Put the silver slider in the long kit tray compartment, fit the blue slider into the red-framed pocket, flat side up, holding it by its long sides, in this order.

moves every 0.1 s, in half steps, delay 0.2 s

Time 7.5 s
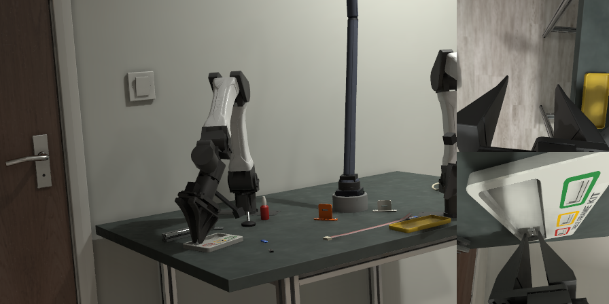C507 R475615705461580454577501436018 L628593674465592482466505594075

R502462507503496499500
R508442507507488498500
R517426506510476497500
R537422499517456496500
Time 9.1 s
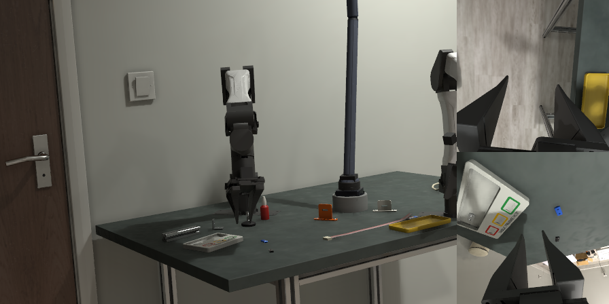C507 R508605705504594466597505523029 L628593674465592482466505594075

R533550508510482502500
R521540506
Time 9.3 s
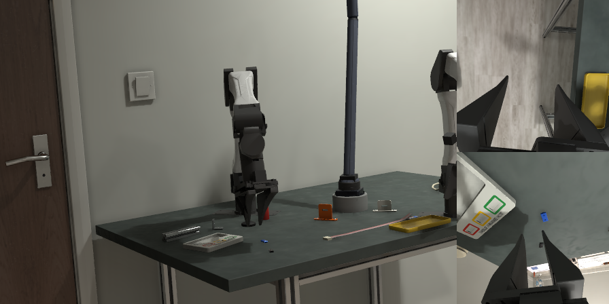C507 R514608705510595472592502538029 L628593674465592482466505594075

R513530505
hold
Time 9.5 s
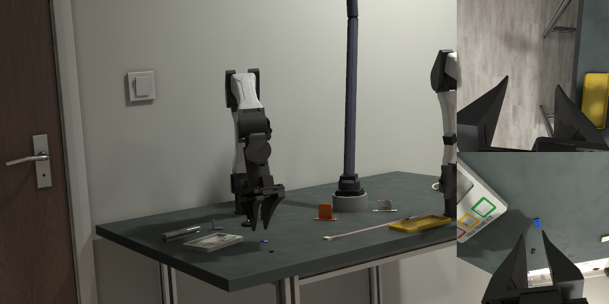C507 R516611706512596475590501544029 L628593674465592482466505594075

hold
hold
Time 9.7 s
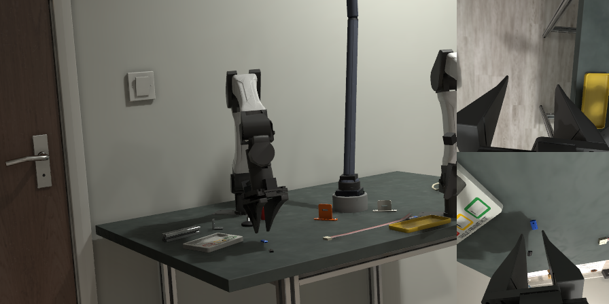C507 R518612706512596475589501545029 L628593674465592482466505594075

hold
R506528502503496499493
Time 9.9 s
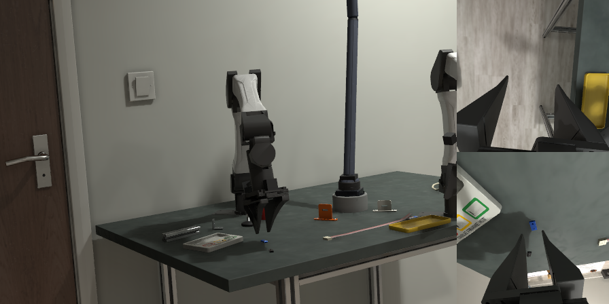C507 R518612706512596475589501545029 L628593674465592482466505594075

R509538499504494495491
R508544501
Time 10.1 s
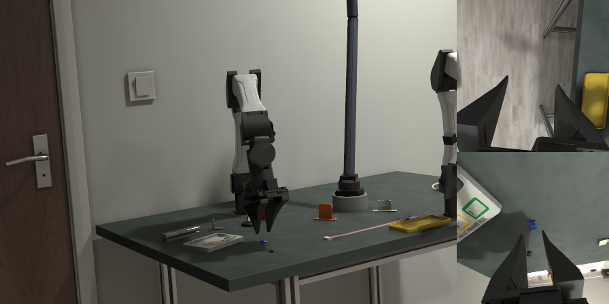C507 R518612706512596475589501545028 L628593674465592482466505594075

R509546504
R507542505
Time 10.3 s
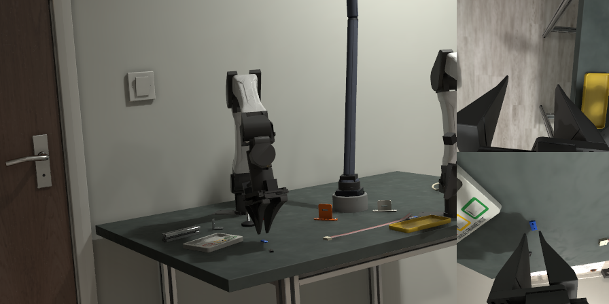C507 R518613705512596475589501546020 L628593674465592482466505594075

R506534507
R505526504503496497500
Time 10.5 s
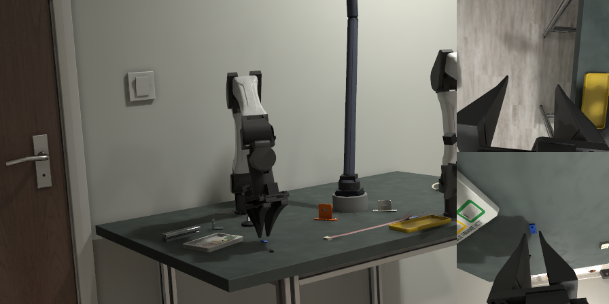C507 R518615705513596476589500546020 L628593674465592482466505594075

hold
R505522504
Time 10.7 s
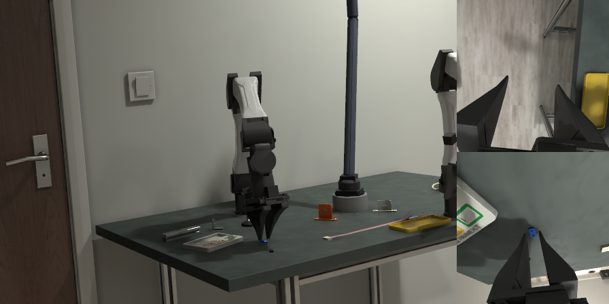C507 R518616706513596476588500547020 L628593674465592482466505594075

hold
hold
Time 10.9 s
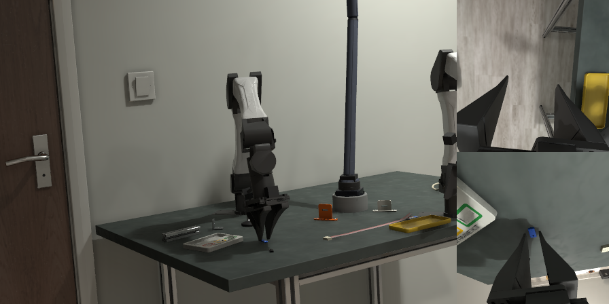C507 R518616705513596476588499547020 L628593674465592482466505594075

hold
hold
hold
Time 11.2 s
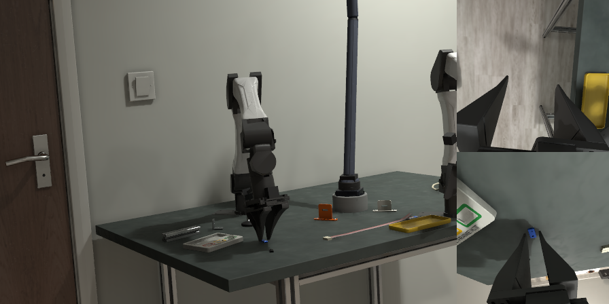C507 R518617705514596476588499547020 L628593674465592482466505594075

hold
R501510503503498499500
R498504499500500500497
R496502499
R499502497500500500497
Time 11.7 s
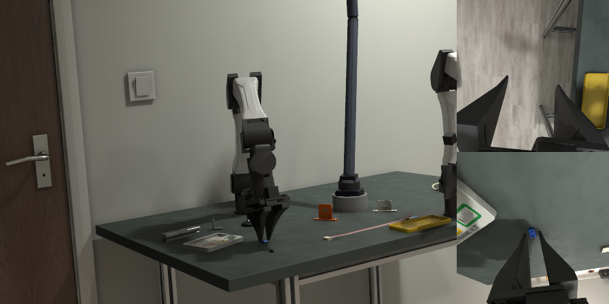C507 R518617705514596476588499547020 L628593674465592482466505594075

hold
R501502498500498500497
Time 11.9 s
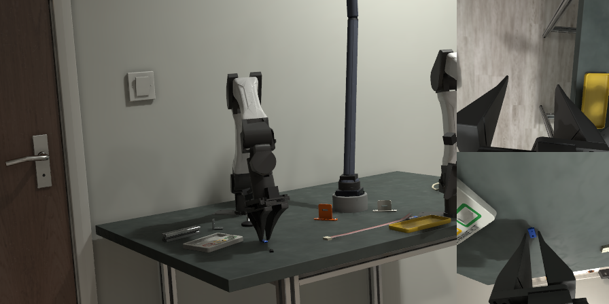C507 R518617705514596476588499547017 L628593674465592482466505594075

hold
R499502497500498500497
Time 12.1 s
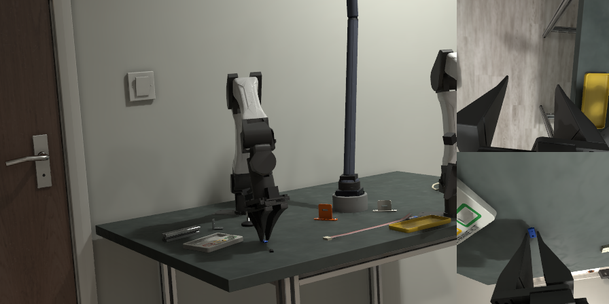C507 R518617705513596476588499547014 L628593674465592482466505594075

hold
hold
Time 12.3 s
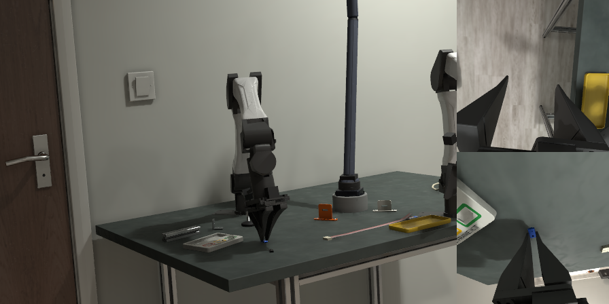C507 R518617705513596476588499547011 L628593674465592482466505594075

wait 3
R501502498
hold
hold
R499478502502500501500
R496454505502504501500
R486436503501518503500
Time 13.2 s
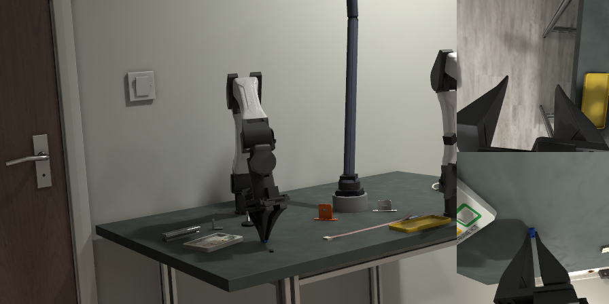C507 R518617705513596476588500547009 L628593674465592482466505594075

R474422496499534504500
R456428487499558504500
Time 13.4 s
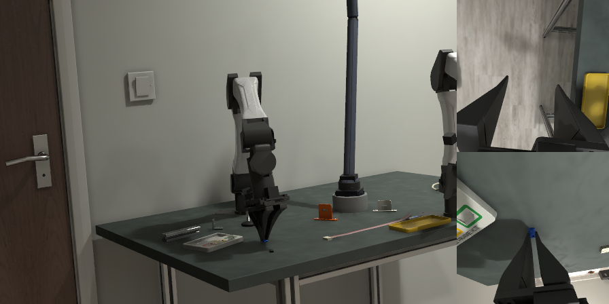C507 R518616706513596477588499547009 L628593674465592482466505594075

R434442482496580505500
R411458469494598504500
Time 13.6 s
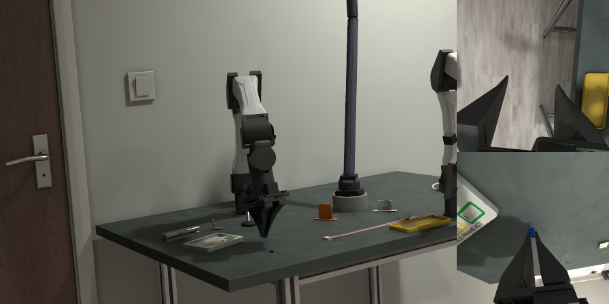C507 R517613706512597477590499543009 L628593674465592482466505594075

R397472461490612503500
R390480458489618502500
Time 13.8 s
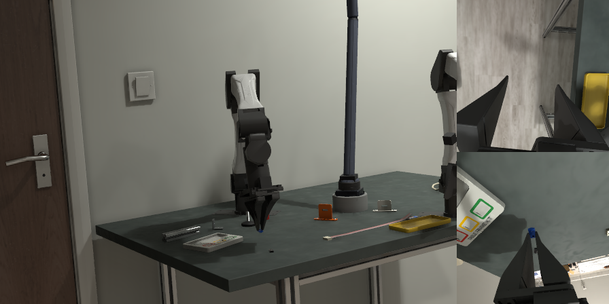C507 R514609704508596475596500530009 L628593674465592482466505594075

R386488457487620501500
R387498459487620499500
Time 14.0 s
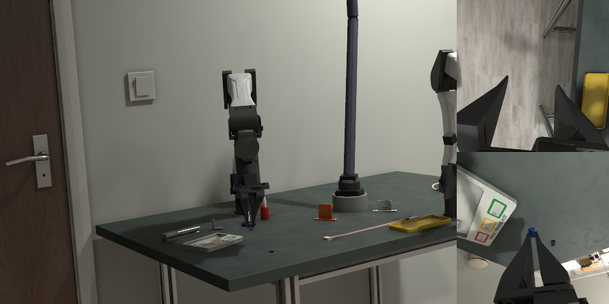C507 R507607702502596472600500508009 L628593674465592482466505594075

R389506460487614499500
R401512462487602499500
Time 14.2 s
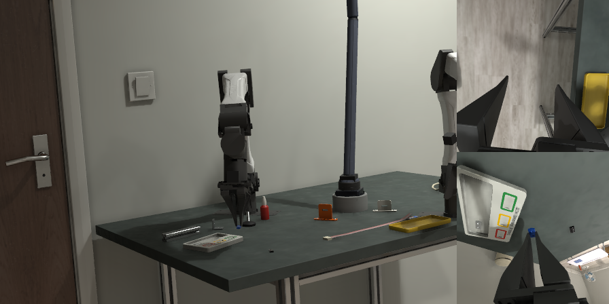C507 R500605700495595470599500483009 L628593674465592482466505594075

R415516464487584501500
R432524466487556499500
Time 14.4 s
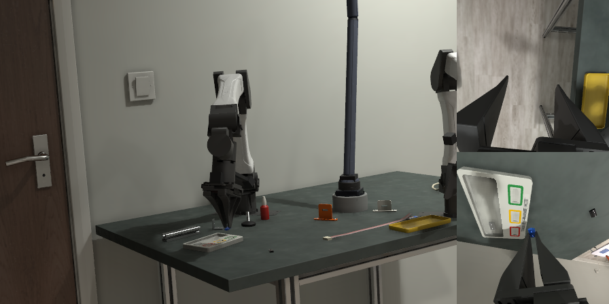C507 R493606699488595471592500461009 L628593674465592482466505594075

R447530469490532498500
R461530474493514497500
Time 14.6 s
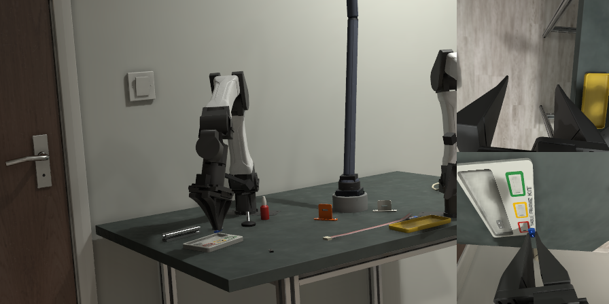C507 R487607697483594471583499444009 L628593674465592482466505594075

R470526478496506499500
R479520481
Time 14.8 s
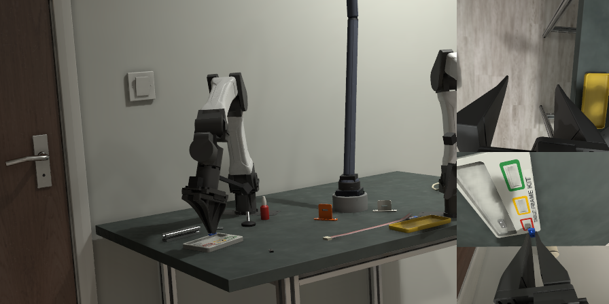C507 R484608696481594471578497438009 L628593674465592482466505594075

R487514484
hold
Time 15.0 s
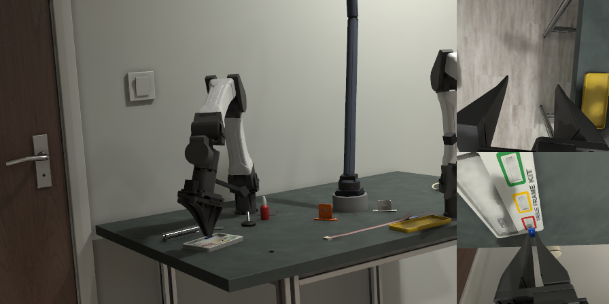C507 R482610696480594471577497437009 L628593674465592482466505594075

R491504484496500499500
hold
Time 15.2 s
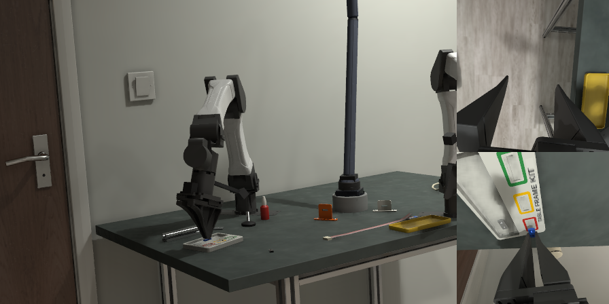C507 R482611696480594472577497436009 L628593674465592482466505594075

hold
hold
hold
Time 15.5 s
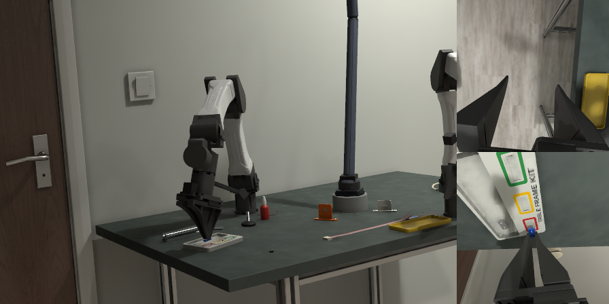C507 R482611696480594472577497436009 L628593674465592482466505594075

hold
R499502487491500507500
R502502488486502514500
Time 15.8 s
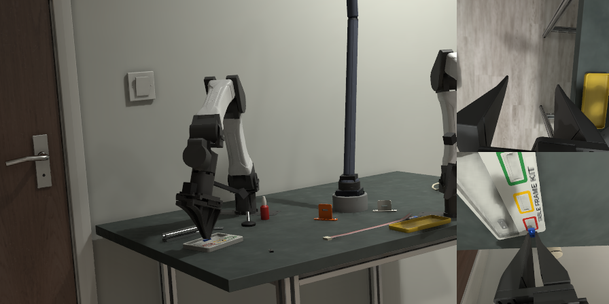C507 R482611696480594472577497436009 L628593674465592482466505594075

R507504492485502518500
R507508503485504518500
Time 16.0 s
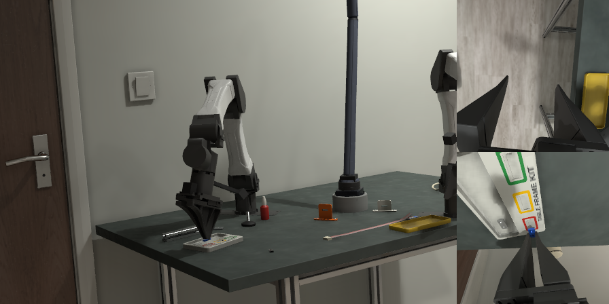C507 R482611695480594471577497436009 L628593674465592482466505594075

R509498504485502516500
R506490496
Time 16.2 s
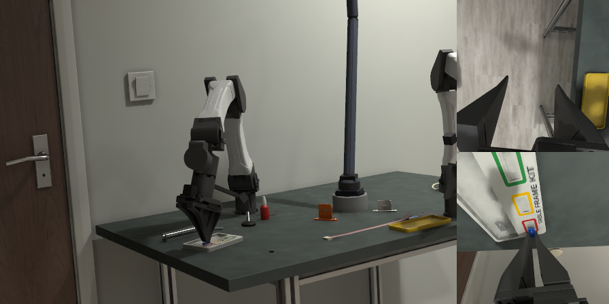C507 R482613696478593470577498436009 L628593674465592482466505594075

R501494496
R500496496492502505500
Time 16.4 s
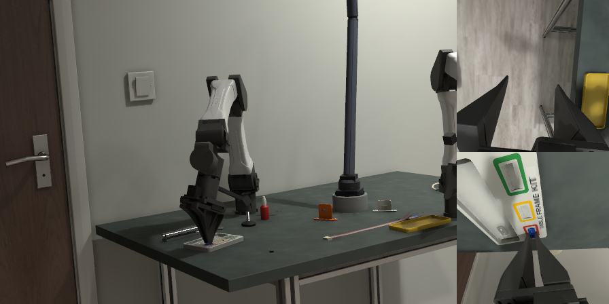C507 R483614696475591468577499437009 L628593674465592482466505594075

R500498500494502504500
R502500505497502503500
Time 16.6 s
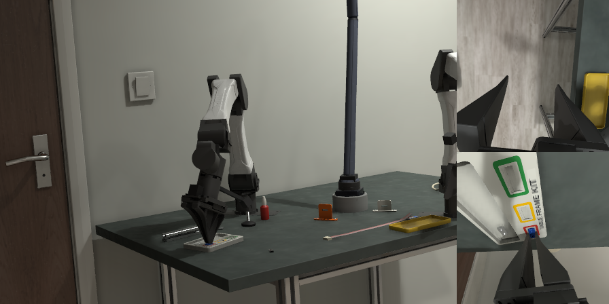C507 R483614696474591467577499437009 L628593674465592482466505594075

R503504510504502501500
R505508515512502502500
